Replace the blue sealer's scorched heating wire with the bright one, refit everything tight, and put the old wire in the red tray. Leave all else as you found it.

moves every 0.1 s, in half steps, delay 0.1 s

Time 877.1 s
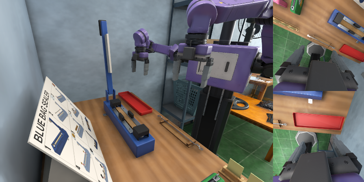C522 R506557466500600500429500570094e524519546 L547539367500600500429500570094e626476394

hold
R502500499
R505498493
R514498484501496497500
R523496470502494495500
R532496458503492492500
R540496448503492489500e490432455
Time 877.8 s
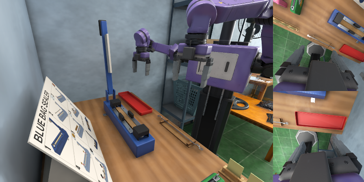C522 R509556462503600501427501568094e523514543 L547539367500600500429500570094e626476394

R550498440505492488500e495414442
R557500432505494488500e501404432
R562504428503496489500e507402422
R561510423503498489500e516402413
R559516422503500492500e525402406
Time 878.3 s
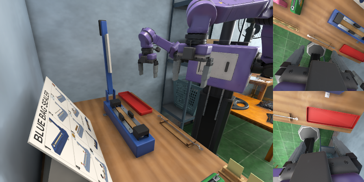C522 R521557447511599505424505565094e523494527 L547539367500600500429500570094e626476394

R556520421e535406398
R550526422500504500500e545414396
R542530424497506504500e554424395
R532532427497508506500e560434399
R521532433494508510500e563444404
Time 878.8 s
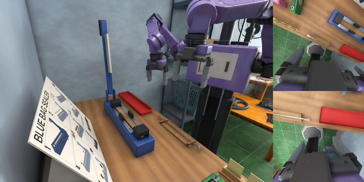C522 R532563430511599506426504567094e533476504 L547539367500600500429500570094e626476394

R513532439493506513500e563456413
R506530447493506513500e560466424
R501524454493504513500e555476436
R499518464492504511500e546482449
R498514474494502510500e533490465
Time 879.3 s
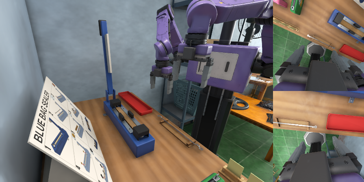C522 R534569419503600502428501570094e545468487 L547539367500600500429500570094e626476394

R499508485e521494480
hold
hold
hold
R500500500 B501500498
B509500489
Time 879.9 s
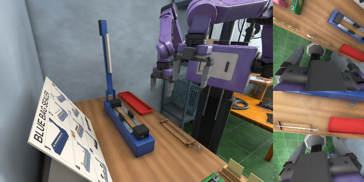C522 R533570417500600500429500570094e548468485 L547539367500600500429500570094e626476394

B523499472
B538498454
R487506498 L487508496 B548498443
R488506499 L487506498 B552497439
B550497439
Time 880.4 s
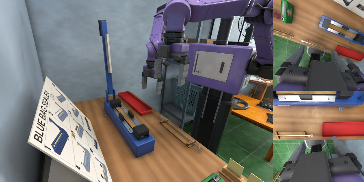C522 R513570421500600500439500580094e536468487 L520539369500600500440500580094e597476384

B543498448
B532499463
R507496501 B517499480
hold
R508496498 L511496499
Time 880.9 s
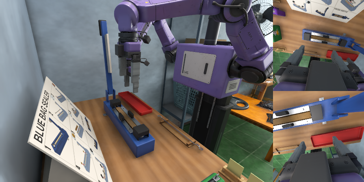C522 R493571429501600500452500588094e527468490 L492540377501600500452500588094e576476380

hold
hold
hold
hold
hold
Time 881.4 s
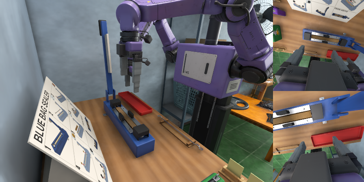C522 R494570429500600500451500587094e528468489 L493539376500600500452500588094e577476380

hold
R487506493500500500466 L514530493500500500466
R470514486 L525564483
R455522478 L538598473
R450524474 L546614467
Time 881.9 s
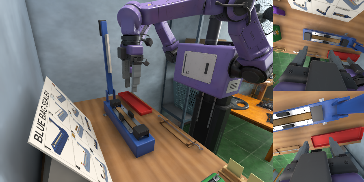C522 R491571427500600500452500587060e525470487 L496546375500600500452500588060e579475379

R453524475 L551620467
R457520477 L551616467
R464516483 L544600473
R470514486498502501500 L535584477
R479510490 L526560484
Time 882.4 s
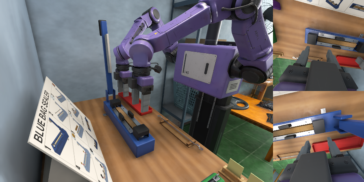C522 R482576422501600500452500587060e519476481 L506570368500600500452500588060e579475375

R486506494 L520540490
R491502496 L511520494
hold
hold
hold
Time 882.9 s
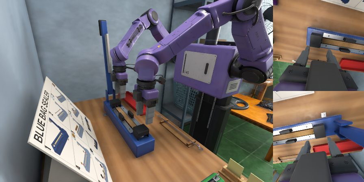C522 R479577421500600500452500588060e518477480 L509577366500600500452500588060e579476374

R476516497501498502500 L491520478
R456534493 L481538458
R456554493 L481558458
R472564494 L487566475
R490554498 L496556493
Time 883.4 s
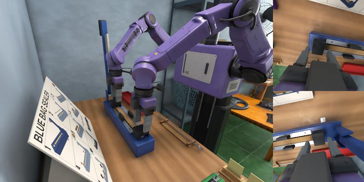C522 R473585420500600500451500587060e514483477 L506586360501600500452500588060e574482370

R501538502e486522494 L502538499
L503520501
R501508502
R499502498
hold
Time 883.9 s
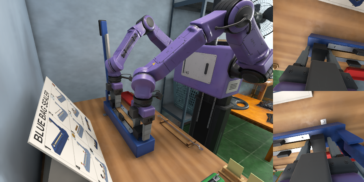C522 R473590420499600500451500587060e512486476 L506591360500600500452500588060e572485370

R500500500500500500460 L501500502500500500460
R500500500500500500460 L501500502500500500460
R500500500500500500460 L502500499500500500460
R500500500500500500490 L502500499500500500490
R500500500500500500490 L502500499500500500490
R500500500500500500490 L502500499500500500490
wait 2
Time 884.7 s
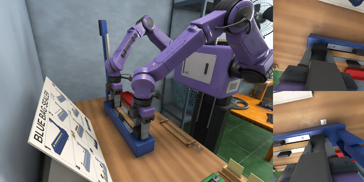C522 R473590420500600500451500587041e512486476 L506591360500600500452500588045e572485370

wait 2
L500500500500500500510
L500500500500500500507
L500496500
L498494501500500500460
L498494501500500500460
L499496498498500501490
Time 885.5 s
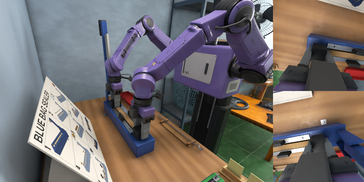C522 R473590420500600500451500587041e512486476 L506591360500600501452499588044e572484370

L500498500497500499460
hold
hold
hold
hold
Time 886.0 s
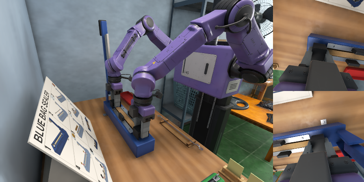C522 R473590420499600500451500587041e512486476 L506590360500600500452500588041e572484370

hold
R500488500 L500488500
R500472500 L500474500
R500448500 L502450499
R499434494 L512436496
R481454463 L544456481
R460486431 L579490466
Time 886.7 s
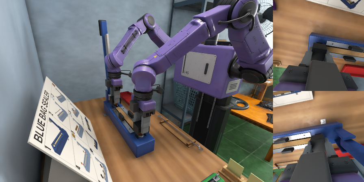C522 R472582419499600500452500587041e514483477 L507582360499600500452500588041e577479370

R448530408 L603532456
R448560403 L602560454
R455584417 L589582463e514504461
R466594439 L568590474
R479590464 L544586484
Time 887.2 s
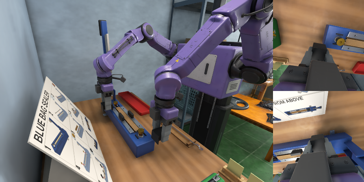C522 R462591401500600501452499587041e509504460 L527591351500600500452500588041e583476363

R489578483 L523576493
R495558494 L510556497
R499540498 L504538500
R500520500500500500500 L500520500
R503510501500500500519 L500508500500500500519
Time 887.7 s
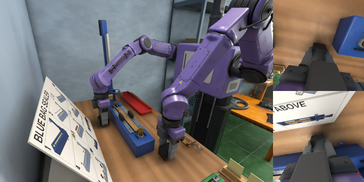C522 R460605398500600500452500587041e508514457 L531605350500600500452500588041e579482361

R500502500
hold
hold
hold
hold
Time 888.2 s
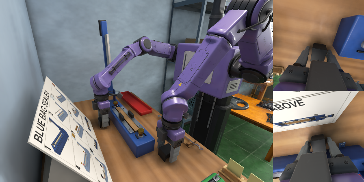C522 R460605398500600500452500587060e508514456 L531606350500600500452500588060e578482361

R500468500 L501464502
R502434504500506500500 L496430505500506500500
R510402515500528500500 L478406527500532500500
R525394535500556500474e518400536 L458408553500564500462
R540412560500586500500e529384548 L436428581500590500500
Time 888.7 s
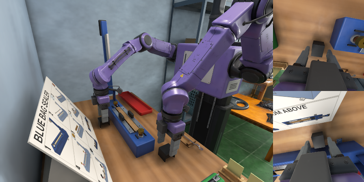C522 R461594399500600500460500592060e510503460 L529594352500600500461500592060e584476363

R551440586500606500500 L419448596500600500500
R562470603501618497500 L412464604500604500500
R567490612501622497500 L409468608500604500500
R571502614501618497500 L411468607501604502500
R571506614500606500500 L411470607501602502500
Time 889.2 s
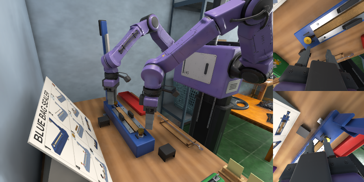C522 R473584418500600500538500592034e522479469 L512584373501600500536500593025e578480366

R569508611502572499500 L416486602501600502500
R564510606502538499500 L424506591501592502500
R557510592 L445534564501566502500
R547508577 L471552535501538502500
R536506556 L490554512
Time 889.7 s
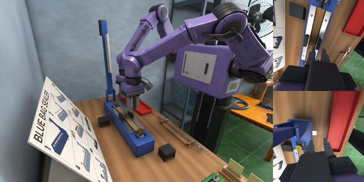C522 R487586441500600500572500570034e532468477 L496584393500600500586500552022e566492370

R526502536 L498542501
R515502519 L500524500
L500510500500500500478
hold
L502502499
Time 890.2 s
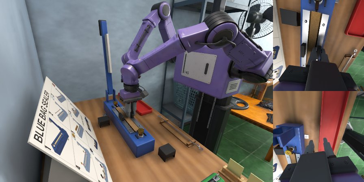C522 R491586447500600500572500570034e534467479 L495591393500600500588500548011e565495370

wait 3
L502488499
L504472498
L516448496e522468486
L536440491
L570476482
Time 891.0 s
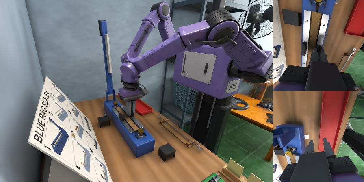C522 R491586447500600500572500570034e533466479 L496585393500600500588500548011e568490369

L596526473
L607568472
L599588473
L573590480
L546584489
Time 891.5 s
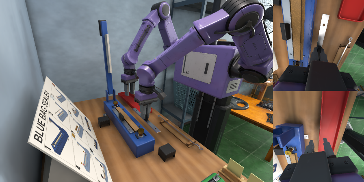C522 R491586447500600500572500570034e533466479 L516594388500600500588500548011e574485363

L522566495
L508546498
L502524499
L500510500500500500511
hold
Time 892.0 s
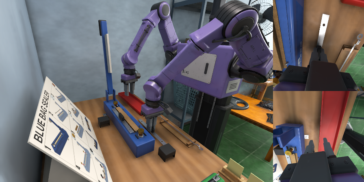C522 R491586447500600500572500570034e533466479 L520606387500600500588500548011e571489364

hold
hold
hold
hold
L498462501e518484491
L489428501e530470489
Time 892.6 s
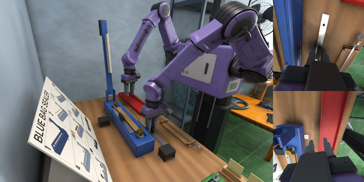C522 R491586447500600500572500570034e533467479 L520605387500600500588500548022e572488363

L454410502e520478492
L415416501e496502505
L384428502e472528515
L370438502500500500500e457546525
L369450503
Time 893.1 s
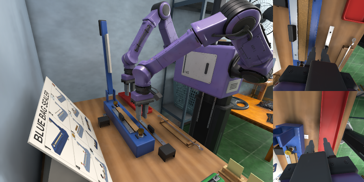C522 R491586447500600500572500570034e534467479 L502587387500600500588500548022e570490364

L380462504
L412498505
L449534502
L478550500
L493542499
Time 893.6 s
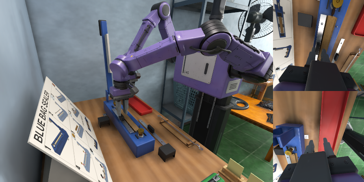C522 R491586447500600500572500570034e534467479 L484588387501600500588499548022e561503371

L497524499
L500510500499498503478
hold
L500500500500500500500
hold
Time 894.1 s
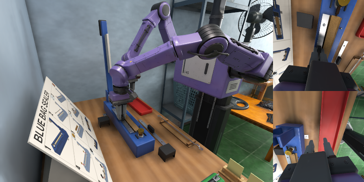C522 R491586447500600500572500570034e534467479 L484591387500600500587500549011e560504371

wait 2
L500488500
L499472498
L496448488
L494434471
L485476440
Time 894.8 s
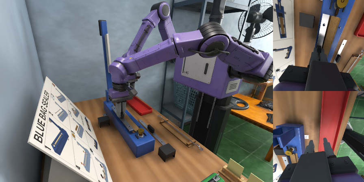C522 R491586447500600500572500570034e534467479 L484584386500600500587500548011e561501371

L475528409
L471576400
L474594410
L483594437
L491582462
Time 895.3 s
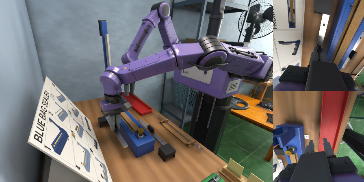C522 R491586447500600500572500570034e534467479 L479595368501600501588499548011e559513367

L495564482
L497546495
L499526498
L500510500500500500511
hold
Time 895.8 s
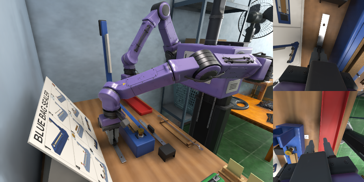C522 R491586447500600500572500570034e534467479 L478606365500600500587500548016e557524367

hold
hold
L501464502
L506428503500500500512
L527400517e528402472
L556400539
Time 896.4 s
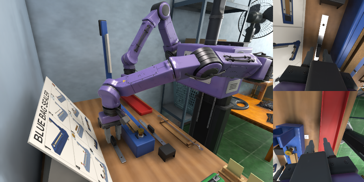C522 R491586447500600500572500570034e533467479 L478599365500600500587500548034e559515365

L582420554500500500500
L593450562
L581492552
L555526537
L529542517
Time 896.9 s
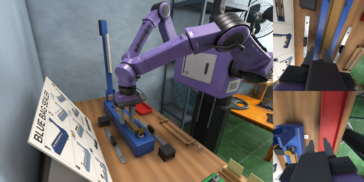C522 R491586447500600500572500570034e533467479 L493586375499600500587501548034e568495362

L510538506
L504524503
hold
hold
hold
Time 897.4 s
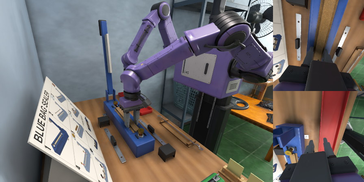C522 R491586447500600500572500570034e533467479 L497593378500600500587500549034e568496362

L500500500500500500487
hold
hold
L500500500500500500497
hold
hold
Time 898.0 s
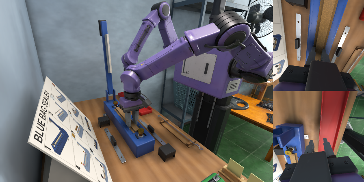C522 R491586447500600500572500570034e533467479 L497593378500600500587500549023e567496362

L502468499
L510438502
L541428506e546442485
L581446512e561432479
L609484515e565436478
L620518519e559448483
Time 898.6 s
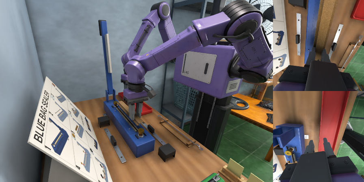C522 R491586447500600500572500570034e533467479 L502583378499600500587501549023e574487360

L622548518
L616566519
L599580516
L579586513
L553582506
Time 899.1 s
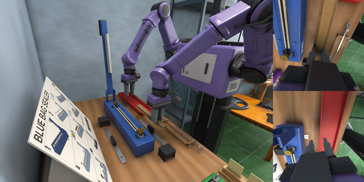C522 R491586447500600500572500570034e533467479 L529594383500600500587500549023e582480359

L531572504
L513554502
L505538502
L500520500
L500508500500500500511
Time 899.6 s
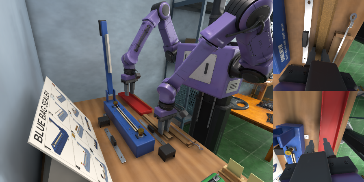C522 R491586447500600500572500570034e533467479 L534607383500600500587500549022e577483361

hold
hold
L500500500
hold
hold
R505498484500528500500e507500487 L499470498500506500500
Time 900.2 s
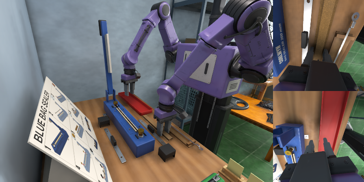C522 R491586447500600500572500570034e533467479 L534608383500600500587500549033e576484362

R508496464500558500500 L492442493500514500500
R510494445500588500500 L473422478501538502500
R510492432500606500500 L452420460501560502500
R500492426501618502500e532518432 L432428443500576500500
R487492423500620500500e523524436 L420438433500582500500
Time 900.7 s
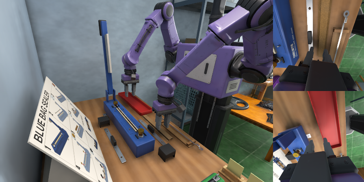C522 R492585438500600500597500523034e540468467 L529595379499600500597500525034e585483352

R469492428498616501500e507528444 L415446431500584500500
R451490435498604501500e486532460 L415450431498582501500
R427488446498572501500e460536476 L421460435498578501500
R410492457e443544485 L431474441498568501500
R418510473e443544487 L450502460500548500500
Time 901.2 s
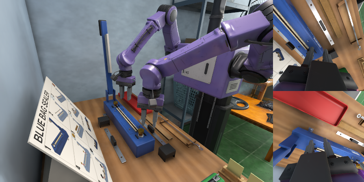C522 R483583423500600500587500451034e535476459 L511584364500600500594500465034e583493343

R441528486500502500500e453540488 L470528477500530500500
R469534496 L488536490
R488530499 L496530497
R498518501
R501508502499500503483 L501508502498500501483
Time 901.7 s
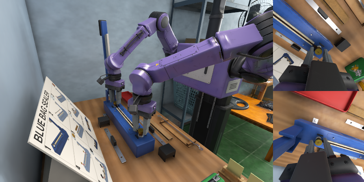C522 R473588420500600500586500449034e528482456 L506589360500600500586500448033e580499342

L501502502
R500500500500500500500
hold
R500500500500500500492
L501500502501500502492
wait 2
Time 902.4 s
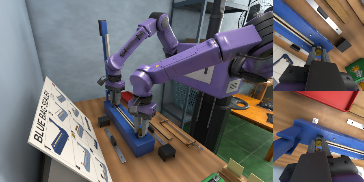C522 R473589420500600500586500448023e529482456 L506589360500600500586500448023e580499342

hold
R500500500500450500490 L501500502500450500490
R500500500500400500500 L500500500500400500500e494476523
R500500500500364500500 L502500499500364500500
R500500500500356500500 L503500501500354500500
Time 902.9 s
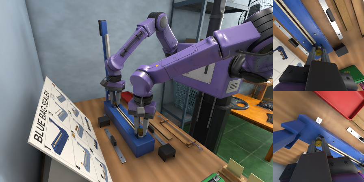C522 R473589420500600500600500492022e526482460 L506589360500600500600500492023e579495345

R500500500499354498500e457502552 L503500501500354500500
R500500500499354498500 L503500501500352500500
R500500500499352498500 L503500501502352499500
R500500500500352500500e457514552 L501500502502354499500
R500500500500354500500 L501500502502354499500
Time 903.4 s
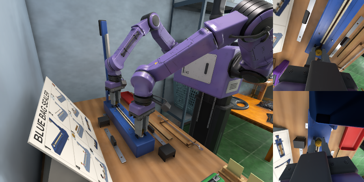C522 R473589420500600500551500586022e517483471 L506589360499600500552500586022e576487357

R500500500499354498500 L501500502499354498500e485480557
R500500500499354498500 L501500502499352498500
R502500499499354498500 L501500502500352500500
R502500499500354500500e461534547 L501500502500354500500
R502500499500354500500 L501500502500354500500
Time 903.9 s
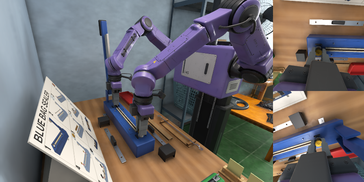C522 R473589420500600500446500584022e508488481 L506589360500600500446500584022e573483370

R502500499500354500500 L501500502500354500500
R502500499499362498500 L501500502500362500500e487500549
R502500499500402500500 L501500502500402500500
R502500499500458500510 L500500500500458500510
R502500499500534500500 L500500500500534500500
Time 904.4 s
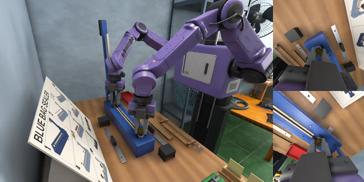C522 R473589420499600500401499514030e503494488 L506589361500600500401500514032e571483379

R502500499499594498500e516478478 L501500497500594500500
R500500500500630500500 L501500497500630500500
R500500500500644500500e528468463 L501500497500644500500
R500500500500646500500 L500500500500646500500
R500500500500646500500 L500498500500646500500
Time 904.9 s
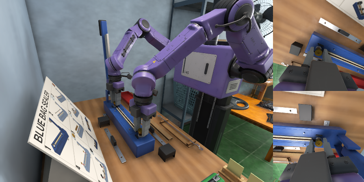C522 R473589420500600500448500585032e508488481 L506589360500600500448500586032e573484368

R500498500500646500500 L498498501500646500500
R498498501500646500500e537476454 L500500500500648500500e516522435
R500498500500646500500 L500500500500646500500
R500500500500646500500 L500500500498646501500
R500500500500648500500 L500500500498646501500
